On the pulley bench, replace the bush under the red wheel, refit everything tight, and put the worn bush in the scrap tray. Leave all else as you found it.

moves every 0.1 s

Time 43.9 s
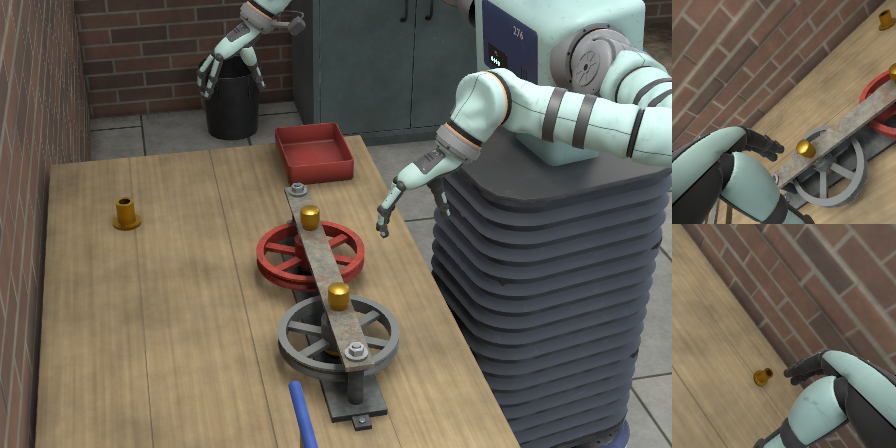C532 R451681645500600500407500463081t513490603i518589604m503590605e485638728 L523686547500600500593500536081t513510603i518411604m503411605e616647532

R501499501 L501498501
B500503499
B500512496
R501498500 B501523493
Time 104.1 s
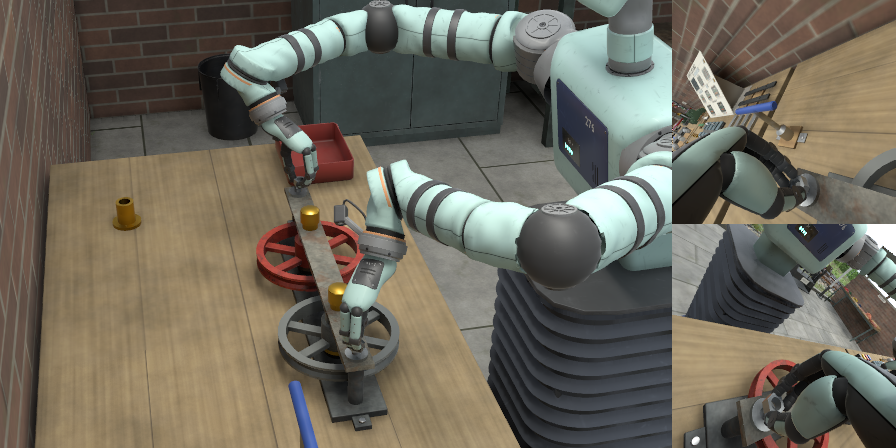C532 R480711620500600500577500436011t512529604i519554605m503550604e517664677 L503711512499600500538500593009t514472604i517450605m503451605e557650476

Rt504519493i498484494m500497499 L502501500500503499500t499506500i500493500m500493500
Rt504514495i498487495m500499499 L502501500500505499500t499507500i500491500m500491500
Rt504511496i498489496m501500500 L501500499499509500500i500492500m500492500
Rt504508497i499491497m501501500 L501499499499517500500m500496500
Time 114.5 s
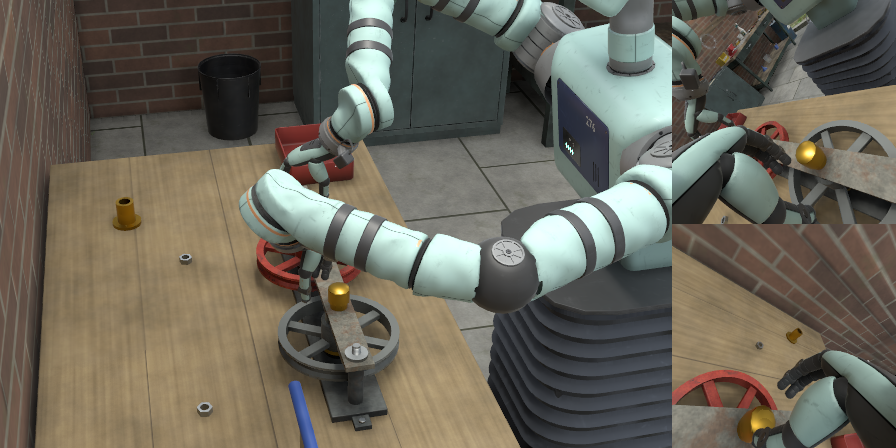C532 R484705592499600500410499543045t513511605i517568605m503568605e519623645 L490704535498600499456498410046t513490604i518432605m503432605e545670491

R506502500 L524506516501525498500
L514505509500514498500
L506502504500505499500
hold
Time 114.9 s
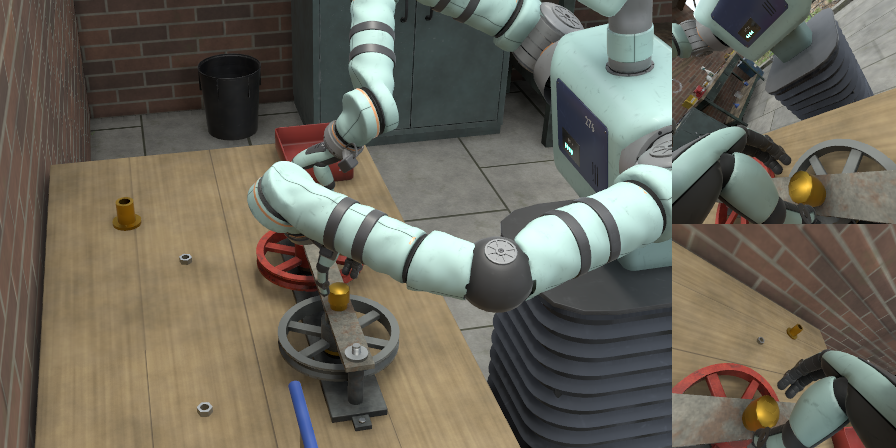C532 R485706592500600500410500544045t513511605i517568605m503568605e519623645 L496706539500600499436499423046t513490604i518432605m503432605e544671493

hold
R501501500500509500500t500504500i500496500m500497500 L502501499500506500500t500496500i500504500m500504500
R501505500500516500500t500505500i500495500m500495500 L502505499500512500500t500494500i500505500m500505500
R501512500500514500500 L501511500500510500500t500499500i500501500m501500500
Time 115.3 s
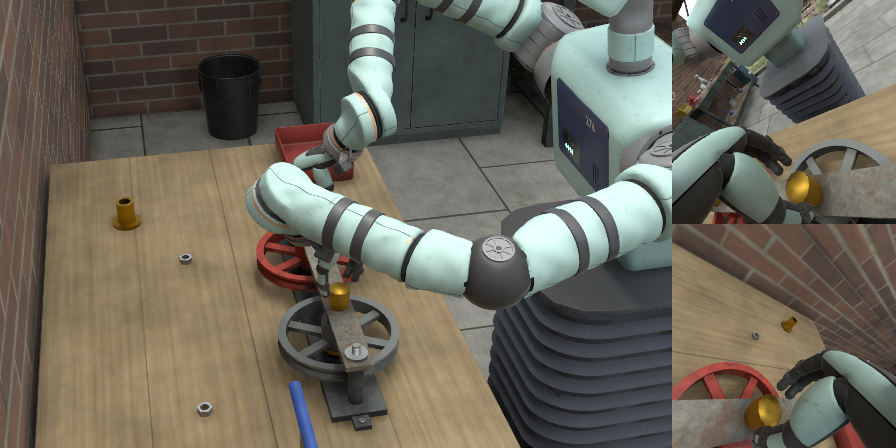C532 R485707592500600500414500551043t513512605i517567605m503567605e519623641 L497707539500600500431500428043t513489604i518433605m503433605e544671495

R501517500500510500500t501512498i500492499m500496500 L501514501500505500500t500486498i499508499m500504499
R501514501t500501500i500499500m500499500 L501512500500502500500t500499500i500502500m500501500
R501507501t501514497i500491498m500495499 L501507500t501486497i499510498m500505499
R502502501t499496501i501503501m500500501 L502502501t500504501i500498501m500500501
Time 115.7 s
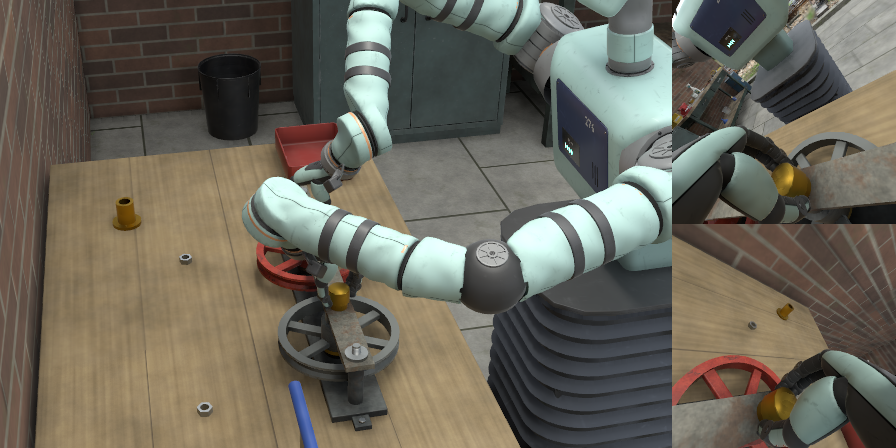C532 R485713592500600500421500561030t513519604i517561605m503562605e518626637 L497713538500600500426500433030t513481604i518439605m503437605e543674496

Rt499495501
L501499501t499506501
Lt500503500i500499500
Rt500500499 Lt500501500
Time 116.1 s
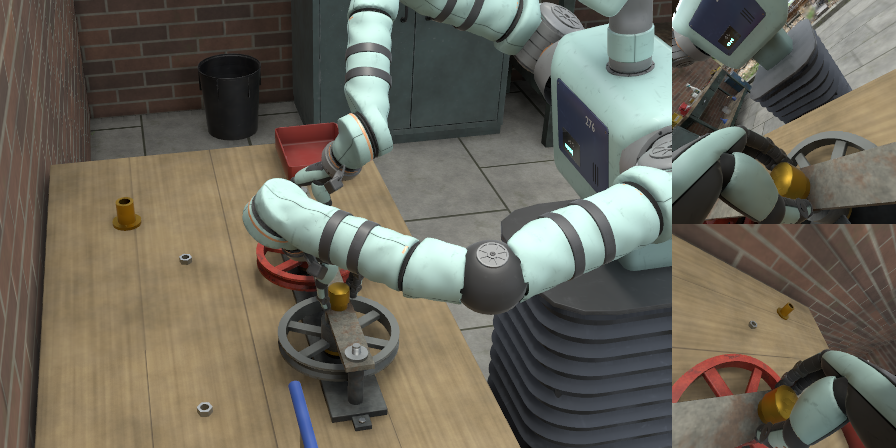C532 R485714592500600500421500561036t512515605i518564606m503562606e518626637 L497714539500600500426500433036t513485605i518437606m503437605e543674496

hold
Rt500507500i500494500m500494500 Lt500494500i500506500m500505500
Rt500505500
R501499501500499500500i499493499m500494499 L502498500500499500500i500506500m500505500
Rt500505500i499498499m500499499 L501498500500498500500t500495500i500501500m500505500
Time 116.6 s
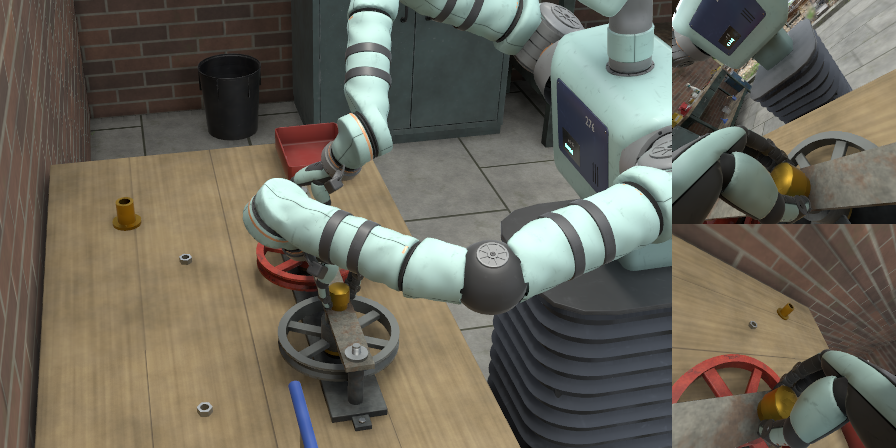C532 R485714592500600500421500561028t513519605i518560606m503558606e518626637 L497714539500600500426500432028t513481605i518440606m503441606e543674496

R501499500500498500500t502519495i499486496m501493497 L501499500500498500500t502481495i500514496m500506498
R501498500500496500500t504537484i499474491m501487495 L501499500500497500500t504464483i499527489m500513494
R501498500500491500500t507547470i499465483m501481492 L501499501500491500500t505460479i499530487m501514493
R501498500500483501500 L501498501500482500500t505467485i499524490m501511495
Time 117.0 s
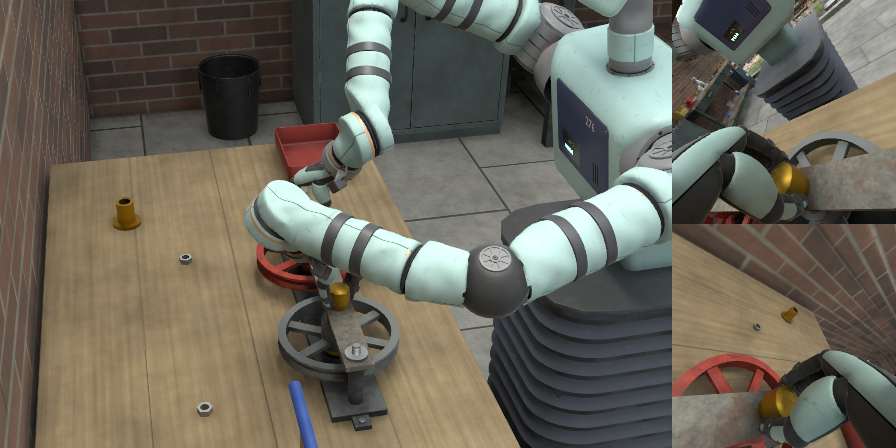C532 R485714592501600500418500557024t513521604i518558605m503557605e517626639 L497714538500600500429500429024t512478604i518442606m503442605e544675495

R501498500500470500500t506545472m501481492 L501498501500470500500t507464482i499527489m501513495
R500498500499456500500t503541476i499468485m501483493 L501498501499457501500t509462480i498528488m500514494
R500498499499448500500t499536481i500471488m501486494 L500498501500449501500t511461480i496526488
R501498498500446500500t494530486i501476491m502490496e502517552 L500498501501446500500t514467484i495522491m500512495
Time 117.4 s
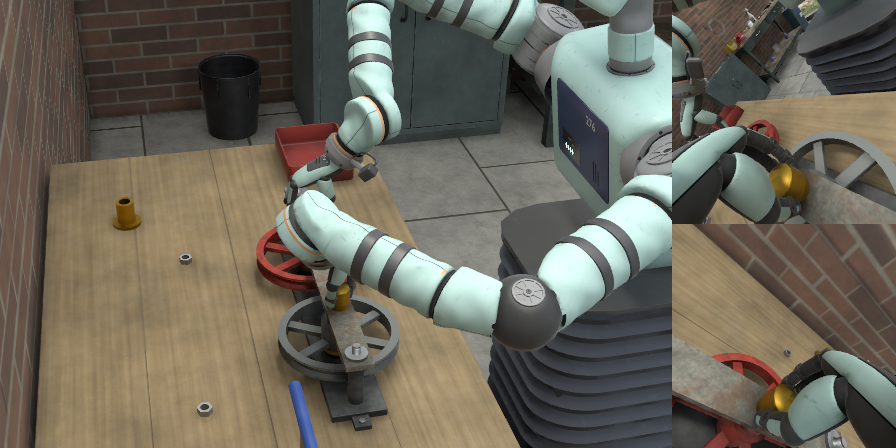C532 R485714593501600500400501499022t520523604i516559605m502555605e516631657 L497714539500600499483499401021t503477603i522445605m503442604e554680483

R501499498500446500500t492523491i501481494m502493498 L499498500501445500500t517473489i495516493m501509497
R501499499499446500500t493516495i501486497m502495499 L499498499500445501500t518480494i495512496m501506499
R502499501499450499500t498512497i498492498m501495498e507499519 L501498500500451501500t511482495i497513496m501504499e518498484
R502499501500458499500t501509498i499494499m501495499 L502498501501459501500t506483495m501502499
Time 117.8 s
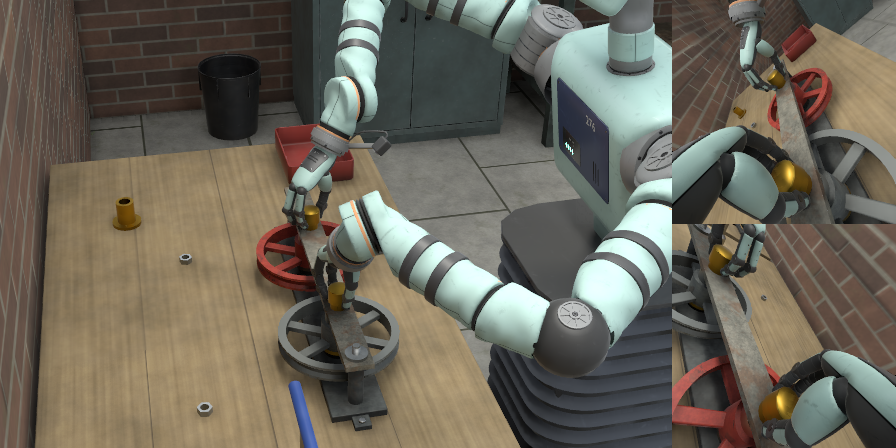C532 R485714592501600501424501434025t509520604i519557605m503557606e519634672 L496714538500600499552499415024t515479604i519441605m503444604e564679473

R501499501500464500500t502510498 L502499501501464501500t503482495i498515496m501502499
R500499501500463501500t504518496i499490497m501493498e495534514 L502499501500463500500t502476491i499519494m501504498
R500499501500457500500t504527491i499484495m501490497e492557518 L502499501499457499500t503466485i500525490m501508497
R501499502499452499500t505537484i498479492m500488495 L501499502499453499500t504460478i500531486m501512495
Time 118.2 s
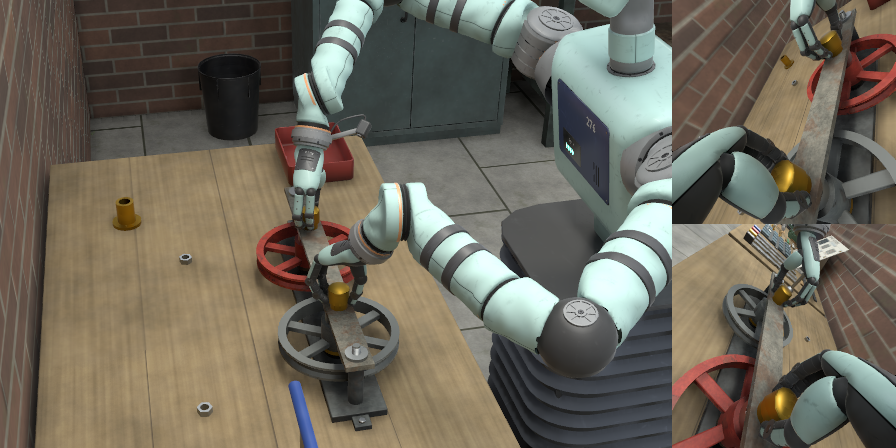C532 R485714592500600501482501402025t511519605i519557605m504556606e518645677 L497713538500600500594500466024t516479604i517441605m503444604e564677472

R501499501499448499500t504535485m500489495 L501499501500449500500t505456473i499534483m501514494
R501499500499446500500t504532487i498480493m500489496 L501499501499447500500t506456474i498533484m501513495
R501498500499446500500t503530488i500480493m501490496e486530462 L501499501499447500500t505458476i499532485m501512495
R501498500500449500500t502527490i500482494m501491497e488527457 L500499501499450500500t505461479i499529487m500511496
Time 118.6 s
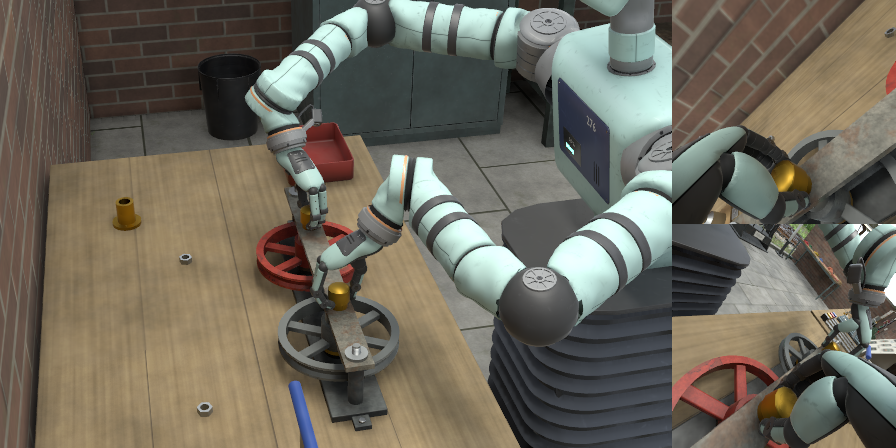C532 R485713592501600499557499418024t512520604i518557606m502556605e513660667 L497713538500600501591500542023t515478604i518442605m504444604e553672481

R501499500501460501500t501523492i500485495m501493497e492520462 L500498501498461500500t504465483i498526490m500509497
R502499500501471501500t501519495i499488497m501494498 L500498500498472500500t504470487i499522492m500507498
R502499500501476501500t501516496i499489497m501495498 L500499501499477499500t503474490i499519494m501505499e485467521
R501499499501477501500t501516496i499490497e497506474 L501500503499478498500t504477493i496517495m501504499e485431533
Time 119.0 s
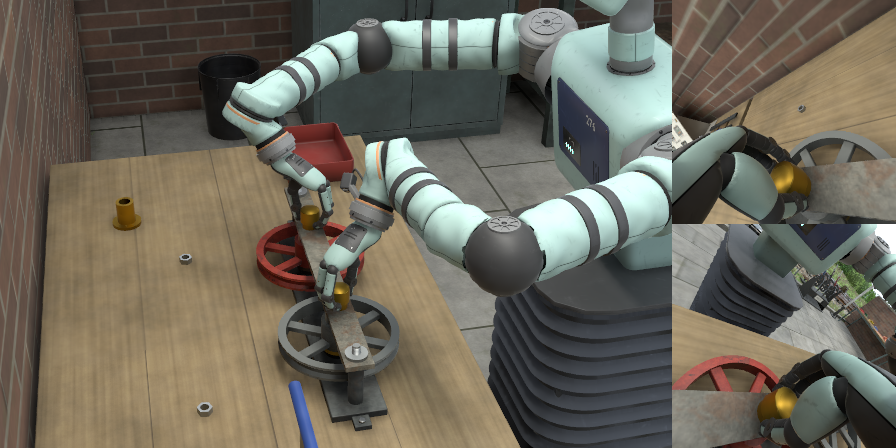C532 R485713592501600499589499454025t512519605i519557606m503556606e511665655 L497713539499600500561500580024t512479604i520442605m503443605e545660491

R501499500501482501500t501515496i499491497 L500498500499482499500t505482495i497514496m501504499e491428533
Rt500517495i499490497 L500497498500491500500t506481494i498517495m501507498
Rt501525492i499485496m501493498e500504494 Lt507474490i498519493m500508497
R501498500501499500500t503534486i499478492m501488496 Lt507470488i499522492m500509497
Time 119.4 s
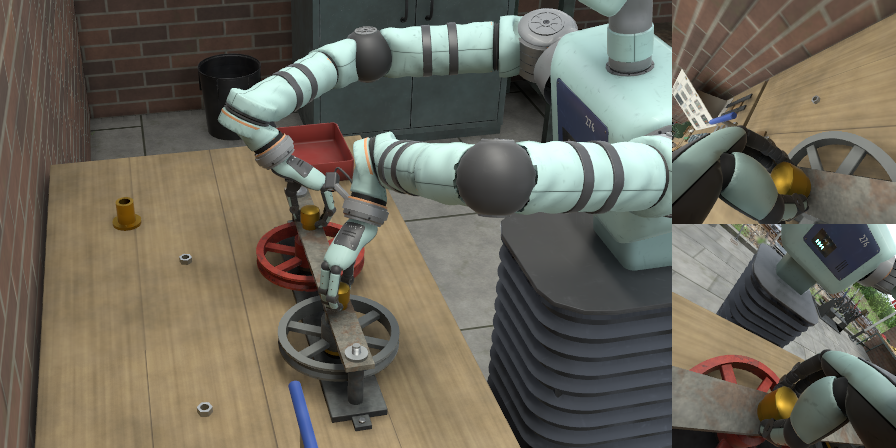C532 R485713592500600499595500468025t512520604i518558605m503557605e510667651 L497713539500600501547500588025t512479604i518442605m503443605e543641499

Rt505541479i498473488m501485494 Lt507467486i499523491
Rt505540480 Lt506463482i499526489m501510496
Rt505535484i496477491m501487495 L500498499499500500500t506465484i498525490m501509497
R502499500500501500500t502518495i498489497m500494498 L500498499499501500500t502482495i498512497m501504499
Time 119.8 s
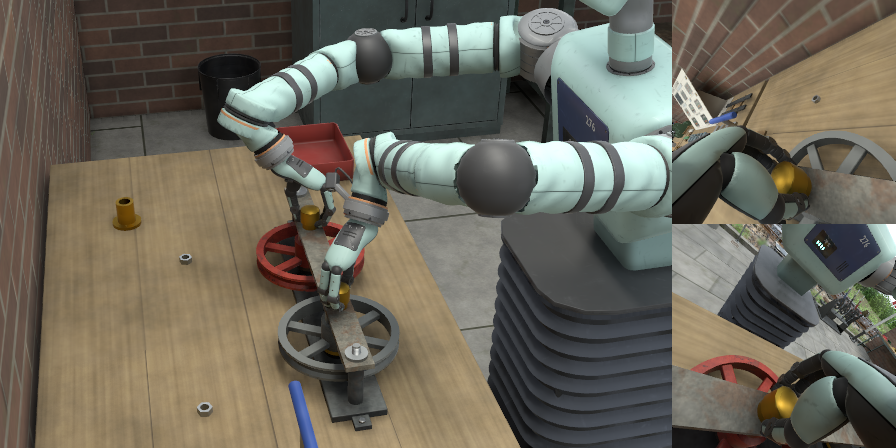C532 R485713592500600500595500469024t511521604i519557605m503556606e510667650 L497714539499600500547500588023t513479604i521443605m503444604e543641499

R501499499500503500500t501500500i501500500m500499500 L500498499499503499500t501500500i498499500m499500500
R501499499500512500500t501499500i503501500m500501500 L500498499499512499500t501501500i498499500m500499500
R501499500500524500500t500499500i502501500m500502500 L500499499499524500500t501502500i499498500m500498500
R501499500500536500500t500499500i501502500m500503500 L500499500500536500500t500501500i500498500m500497500
